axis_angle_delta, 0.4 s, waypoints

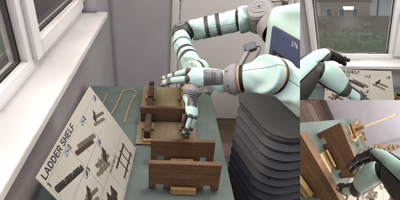R 432 21 136, 36 3 -93, 17 98 9, 33, tips 13 17 104, 18 63 105, 3 62 105. L 508 194 416, 27 -75 -60, -95 -11 -30, 81, tips 13 10 103, 18 -89 104, 3 -89 105. Base. Camera 722 799 764, -19 -83 -53, -98 22 -1

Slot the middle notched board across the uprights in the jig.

right position: 0.0 0.0 -6.3; rotation: -0.05 0.32 -0.95 0.5; gripper: 3.3; thumb: 0.0 0.0 0.0; index: 0.0 0.0 0.0; middle: 0.0 0.0 0.0
left position: 0.0 0.0 0.0
base: 0.0 0.0 0.0
